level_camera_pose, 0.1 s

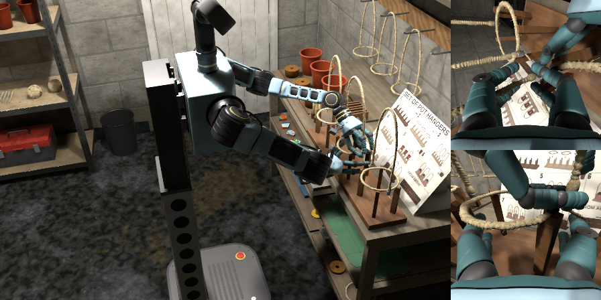R 414 1095 1414, 87 9 49, 49 1 -87, 112, tips 19 -70 130, 19 73 128, -19 66 131, -19 -69 130. L 441 1027 1364, 42 59 -69, -31 81 50, 17, tips 18 16 131, 19 -18 131, -19 -18 131, -19 16 131. Base. Camera 1931, -4 59 81, 100 7 0
R604774603587509549549501413112t500500500i500500500m500500500r500500500 L610757591542559431469581550017t500500500i500500500m500500500r500500500 B500500500

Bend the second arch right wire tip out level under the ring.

R604773603587509549549500413112t501498499i500506497r500496498 L610759591542559431469581550031t500514502m500499500r500512503
